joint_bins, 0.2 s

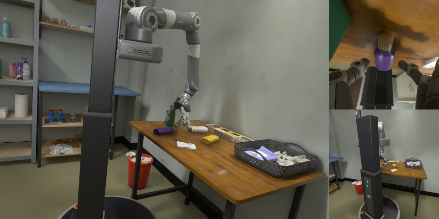R joints -38 72 -2 97 -5 50 76, 334 214 823, -46 -26 -85, 50 -87 0, 67, tips 0 -46 176, 30 122 159, 0 44 178, -30 124 157. Torso joints 968. Base. Camera -46 -1096 1162, 23 95 -19, 97 -21 13

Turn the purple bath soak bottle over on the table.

128 129 128 128 129 126 128 137 128 124 128 128 128 128 128 132 128 128 128 128 128 128 128 128
